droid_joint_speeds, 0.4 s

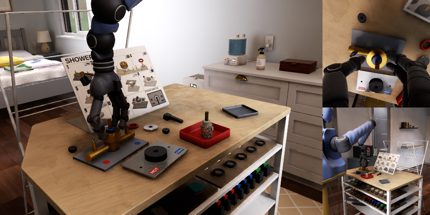R joints 112 -2 -134 86 -46 25 -95, 786 111 84, 1 0 -100, 7 -100 1, 59, tips 0 -41 177, 15 40 178, -15 40 178. Torso joints 743. Camera 233 694 420, 50 -80 -33, -85 -52 -4

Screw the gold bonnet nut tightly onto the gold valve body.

[0.07, -0.09, -0.18, 0.01, 0.23, 0.07, -1.42, 0.61, 0.000, 0.000, 0.000, 0.000, 0.000, 0.000, 0.000, 0.000, 0.000, 0.001]
